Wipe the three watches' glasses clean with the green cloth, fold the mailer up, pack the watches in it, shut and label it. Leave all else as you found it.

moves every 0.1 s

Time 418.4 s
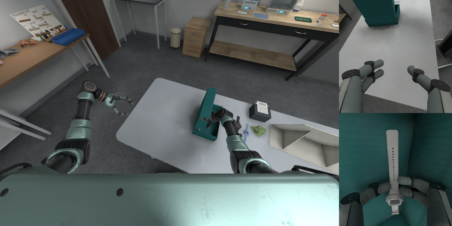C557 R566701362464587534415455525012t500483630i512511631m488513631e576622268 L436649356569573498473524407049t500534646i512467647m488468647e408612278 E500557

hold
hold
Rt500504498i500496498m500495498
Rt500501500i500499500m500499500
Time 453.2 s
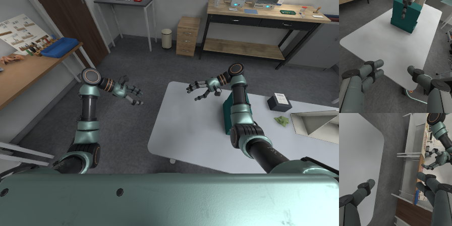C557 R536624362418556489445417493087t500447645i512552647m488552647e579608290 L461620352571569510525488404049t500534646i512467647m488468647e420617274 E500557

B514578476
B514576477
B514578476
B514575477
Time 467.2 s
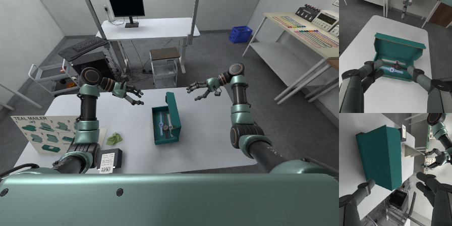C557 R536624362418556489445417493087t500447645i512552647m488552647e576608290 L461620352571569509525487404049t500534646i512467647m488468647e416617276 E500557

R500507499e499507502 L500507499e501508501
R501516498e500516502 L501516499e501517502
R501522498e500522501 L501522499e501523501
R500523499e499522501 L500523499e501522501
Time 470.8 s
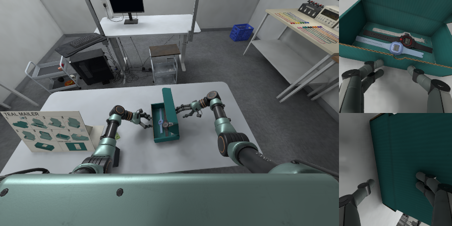C557 R521667356419557489443418492087t500447645i512551647m488552647e564614285 L465681348571569509525487404049t500534646i512467647m488467647e428625264 E500557

R480500495500500497500
R481502496500500496500
R480505496501500496500
R481507496501500496500i500502500
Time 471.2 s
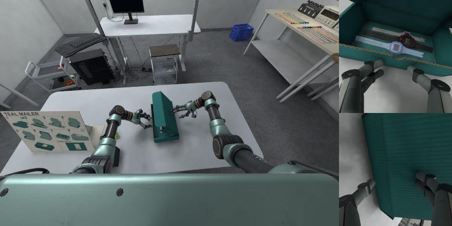C557 R513668355422561490439421492087t500447645i512551647m488552647e559616283 L465682348571570509525487404049t500534646i512467647m488467647e428625264 E500557

R481510496501500496500 Lt500501500
R483512496501500495500 Li500499500
R485512496500500496500t500499500
R491508497500500497500i500502500
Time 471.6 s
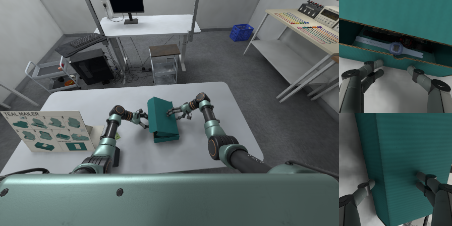C557 R507673354424565490436424492088t500447645i512552647m488552647e555616282 L465682348571569509525487404050t500534645i512467647m488467647e428625264 E500557

hold
hold
R499500498
L499497499t500501500
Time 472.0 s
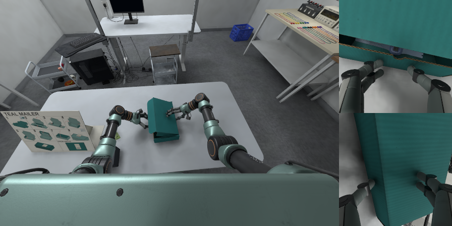C557 R507673354425565490435424491088t500447645i512553647m488552646e554616282 L465682348571569509525487404050t500534645i512467647m488467647e428625264 E500557

L483491496
L468482493500499500500
Ri500499500 L471467494
Ri500498500m500498500 L488455497
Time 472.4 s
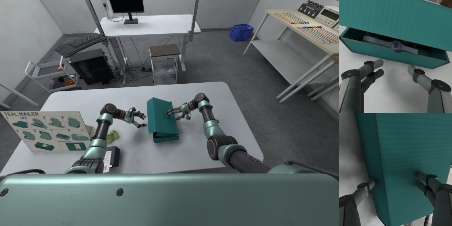C557 R507673354425565490435424491090t500447645i512554646m488554646e554616282 L456672347571569510526488404050t500535645i512467647m488467647e420624261 E500557

L503451500
Ri500497500 L510453501
Rm500497500 L519466502
L525481503
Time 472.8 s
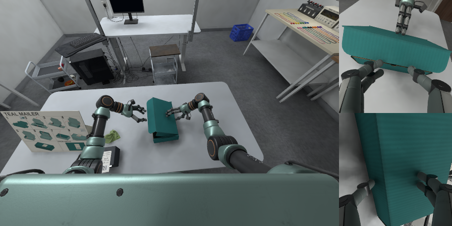C557 R507673354425565490435424491089t500447645i512554646m488553646e554616282 L461656347571570510526487404050t500535645i512467647m488467647e419624262 E500557

Ri500497501m500497501 L521497502
Ri500496501m500497501 L514505502
Rm500496501 L509510501
L508511500
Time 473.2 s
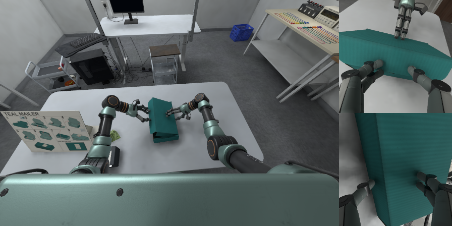C557 R507673354425565490435424491089t500447645i512553647m488553647e554616282 L466658348571569510526487404050t500535645i512467647m488468647e425625263 E500557

R499501499i500496500 L507512500
R499501499500499498500 L508513500
R499501499501499497500 L508514500i500500501
R499501499501500496500 L508514501
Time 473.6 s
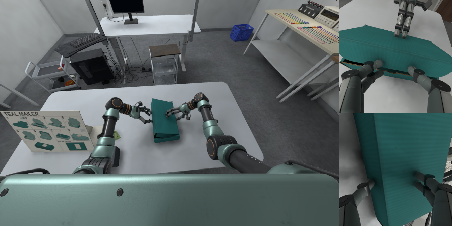C557 R506674354427567490433426490086t500446645i512550647m488550647e553616282 L469664348571569510526487404050t500534645i512467647m488467647e428625263 E500557

R497502498501500496500i500501500 L506515500t500499500
R497503498501500495500m500500499 L503515499
R497503499501500495500t500501500i500502500 L500515499i500501500
R497503499500500495500i500502500m500501500 L499513499
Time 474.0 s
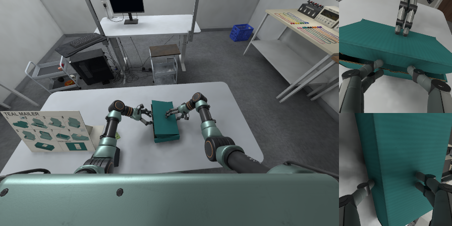C557 R506675354431572491429430490087t500446645i512550646m488550646e551616281 L469669348571569510526487404050t500534645i512467647m488467647e429625263 E500557

R497503499500500496500i500502500 L498511499
R497503499501500496500m500501500 L498510499
Rm500501500 L499507499t500501501
Ri500501500
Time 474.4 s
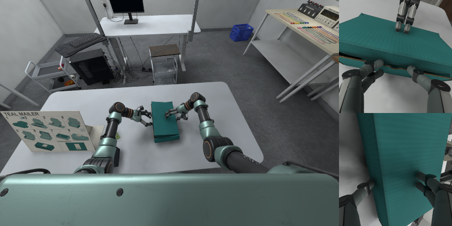C557 R505676354435575491425434490087t500447645i512552646m488551646e549616281 L468674348571569510526487404049t500533646i512467647m488467647e429625263 E500557

hold
Rt500501501 Lt500501500
Rm500501501 L500498499
L495494498501500501500t500502500
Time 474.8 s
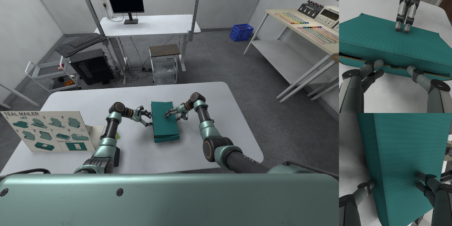C557 R505676354435575491425434490088t500447646i512552646m488552646e549616281 L468673348571569510525487404049t500533646i512467647m488467647e429625263 E500557

L491487498502502501500
L494480498506506503500i500499500
L502474500510511504500t500499500
Ri500500501m500499500 L507473500512513505500t500499500
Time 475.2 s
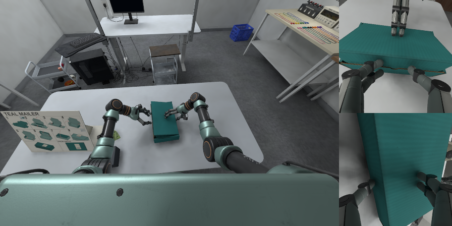C557 R505676354434575491426434489089t500447646i512553646m488554647e549616281 L466667348569571510518495402051t500535646i512467647m488467647e428625262 E500557

L510472501512513505500
R499502498i500499501m500498500 L517478502510511504500
Rt500502499i500496500 L522486503508509503500i500501500
Rt500506499i500494500m500495500 L526496503504505502500i500501500
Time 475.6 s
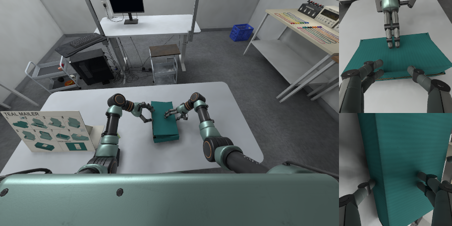C557 R505676354434575491426433490088t500448646i512554647m488554647e549616281 L473658349566574510502512401050t500534646i512467647m488468647e432625264 E500557

Rt500505500 L527505503
L517511502
Ri500494501 L504513500
L496514499
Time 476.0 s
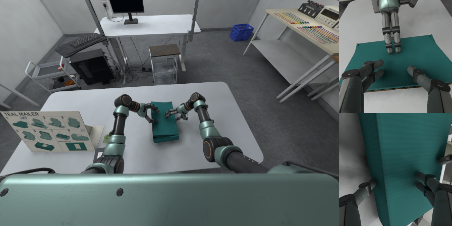C557 R505676354434575491426434490084t500450646i512551647m488551646e549616281 L478662350566574510501512401050t500534646i512467647m488467647e439626265 E500557

Rt500504500m500497500 L495516498
Rt500496500i500503500m500502500 L496515498
Rt500495500i500504499 L497514498
Rt500494499 L498513498
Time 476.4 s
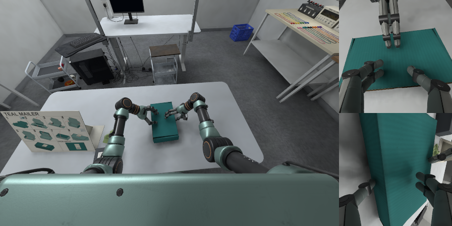C557 R505676353435575491426434489085t500448646i512551647m488551647e549616281 L477668349566574509501511401049t500534646i512467647m488467647e438626264 E500557

Rt500498500 L498512498
L498512499t500501500
R502498500500500501500t500501500 L499511499
R508495501499500504500 L500507499
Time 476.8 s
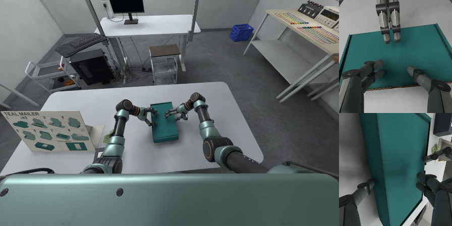C556 R505676354434574491426433489088t500446646i512552646m488552647e549616281 L477672350567574510501512401050t500534645i512467647m488467647e438626265 E500557

R515492502499500507500 Lt500501500m500499500
R519490503499500509500
R518490503499500509500 L499505499
R512493502 L497498498
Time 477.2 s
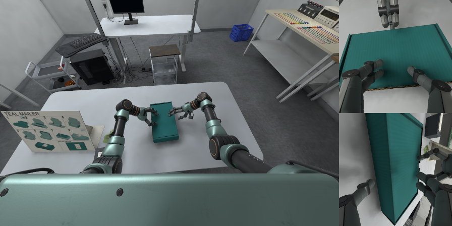C556 R512672355426566490434425491088t500447645i512552646m488552647e555616283 L476672350567574509501511401050t500534645i512467647m488467646e437626265 E500557

R505497501499500502500 L494489498
R499498499 L488480497
L482473496
L474472494t500499500
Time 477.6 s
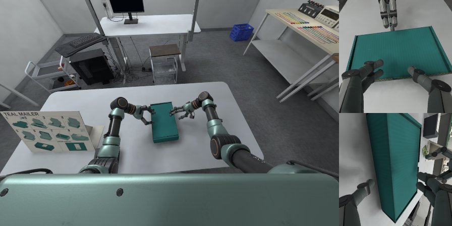C557 R512672355425566489435425491088t500447645i512552646m488552647e557616283 L471664348566575510502512401051t500535645i512467647m488467647e434626263 E500557

L472474494
L480483496
L492493499
L500498500
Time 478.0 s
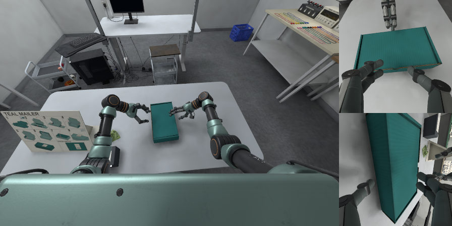C557 R512672355425566489435425491088t500447645i512552646m488552647e557616283 L464659347566574510501512401050t500534645i512467647m488467647e426625262 E500557

hold
hold
hold
hold
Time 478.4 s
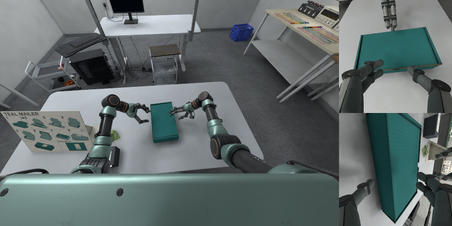C557 R512672355425566489435425491088t500447645i512552646m488552647e557616283 L464659347566574510501512401050t500534645i512467647m488467647e426625262 E500557

R500500498
hold
hold
hold
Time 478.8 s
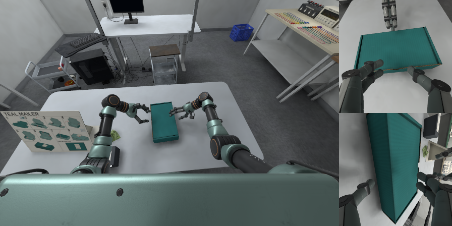C557 R512672354425566489435425491088t500447645i512552646m488552647e557616282 L464659347566574510501512401050t500534645i512467647m488467647e426625262 E500557

R508480501t500508500i500491500m500492500 L489498490505497505500t500492500i500505500m500509500
R515464503499501500500t500512500i500488500m500488500 L478497482510494509500t500490500m500510500
R514467503494506500500i500488500m500488500 L473496475512492511500t500495500i500505500m500505500
R509482502489511499500t500507500i500488500m500488500 L472496475513491512500t500496500i500506500m500504500
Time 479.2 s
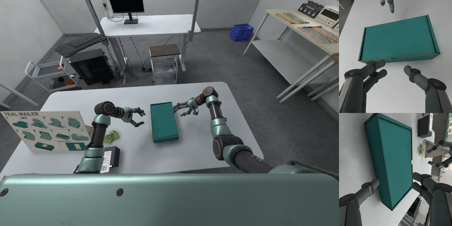C557 R517662356425565490434425499066t500457645i512541646m488540647e560616282 L455658341555580525508525404036t500526645i512472647m488475647e420626251 E500557

R505491503487513499500t500504500i500488500m500488500 L473497477513492512500i500505500
R506493504486513499500t500504500i500488500m500488500 L474498478512492512500t500494499i500504499m500505499
R506494503486513500500t500511500i500488500m500488500 L474498478512492511500t500499500i500502500m500501500
R506495503486513500500t500512500i500489500m500489500 L474497478512492511500
